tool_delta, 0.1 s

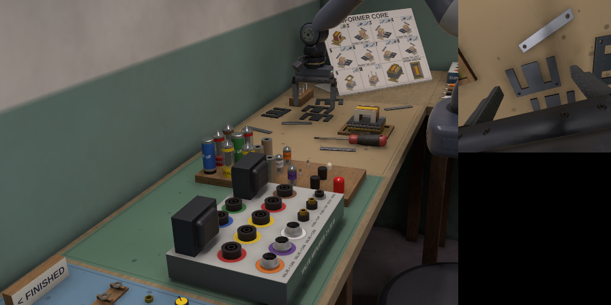R 242 475 1580, -1 100 0, -89 -1 46, 110. Base. Camera 1329, -2 37 93, 100 7 0

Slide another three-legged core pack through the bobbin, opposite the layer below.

R499498518 B500500500
